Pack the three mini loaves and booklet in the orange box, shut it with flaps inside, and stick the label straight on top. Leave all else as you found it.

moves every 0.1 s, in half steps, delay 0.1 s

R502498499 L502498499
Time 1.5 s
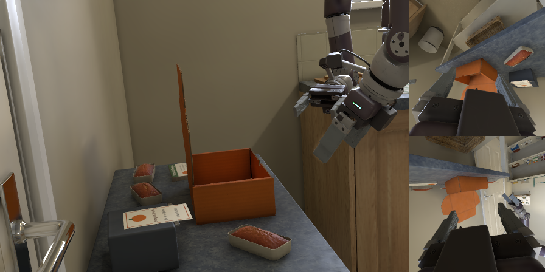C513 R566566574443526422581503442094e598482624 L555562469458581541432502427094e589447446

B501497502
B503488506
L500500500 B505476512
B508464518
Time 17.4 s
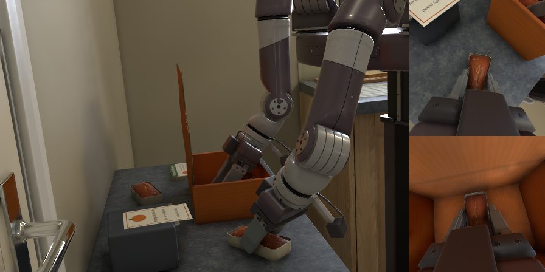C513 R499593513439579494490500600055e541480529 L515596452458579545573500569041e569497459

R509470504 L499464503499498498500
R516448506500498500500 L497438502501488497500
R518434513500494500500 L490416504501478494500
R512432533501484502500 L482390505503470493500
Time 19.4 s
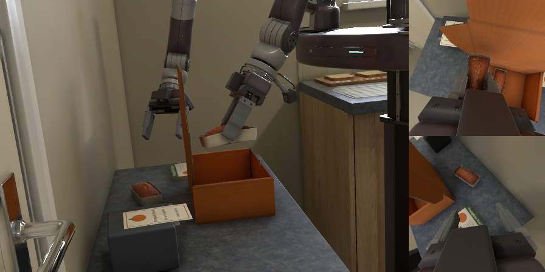C513 R463573566482575437405503530087e501463603 L506561495445580475481517597041e573452510

R470532386507446503500 L499542524499516506500
R484522387505454504500 L502520511500510504500
R494514397505464504500
R501508423502476503500 L503496501
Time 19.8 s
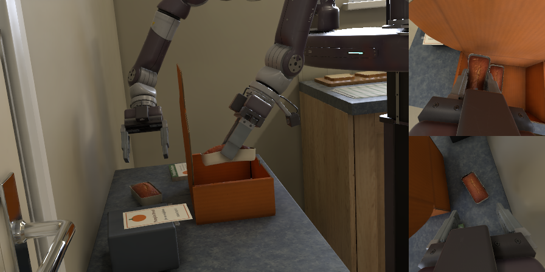C513 R456580544504578438400501494087e496479589 L506570499440577479490518598041e571462512

R504504450501484502500
R504500473
R504498488
hold
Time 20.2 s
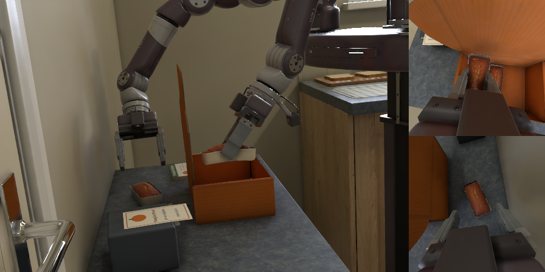C513 R456581536510579440401500485087e496485581 L506569500440577480490518598041e571462512

hold
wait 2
R503498498 L503498498
R505496497
L503498498
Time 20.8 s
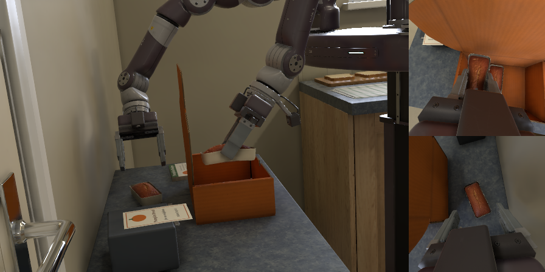C513 R456581535510579439401500485087e497485581 L506569499440577480490518598041e572462512

hold
R502498499
hold
R503504493 L501506497e486502497
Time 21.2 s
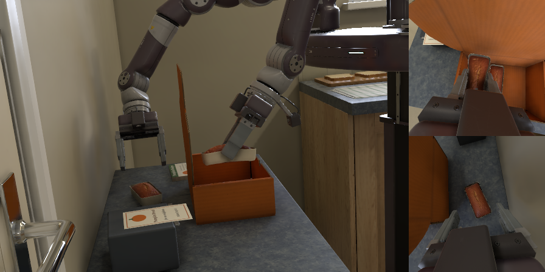C513 R456581535510579439401500485087e497484581 L506569499440577480490518598041e572462512

R504512483 L498520494e472512494
R504526469 L494542490502500499500
R504540455 L490568488
R507544451498500501500 L490578488
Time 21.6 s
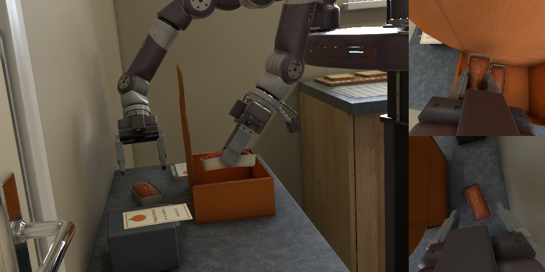C513 R456584532510579439401500485087e497488579 L505574498440578480490518598041e567465511

R506542458 L496580493
R506534468 L499564498
R507526477 L503544501
R507516486 L504524502
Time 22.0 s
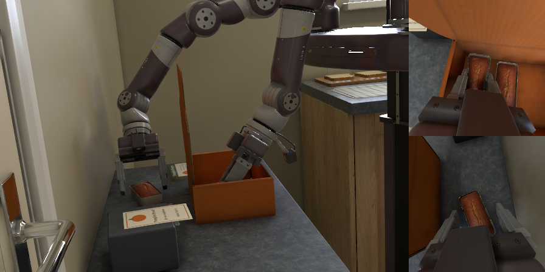C513 R457593523510579439401500484087e499499574 L503590496441578480490518598041e562480509

hold
L503500501
hold
R503498501500500500460 L502498499500500500514
